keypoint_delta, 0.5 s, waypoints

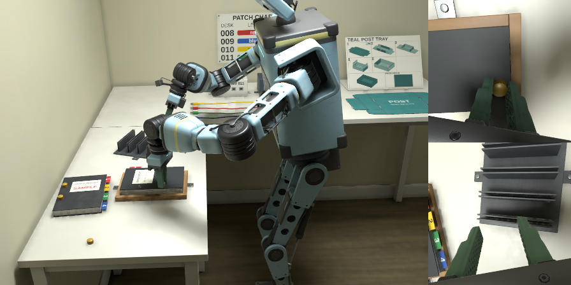R -212 707 1685, -40 90 -18, 2 20 98, 45. L -196 789 1339, 0 100 0, -27 0 -96, 17. Base. Camera 1692, -1 43 90, 100 2 0

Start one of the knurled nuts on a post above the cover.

R500500500 L499504500498500485506500515 B500500500
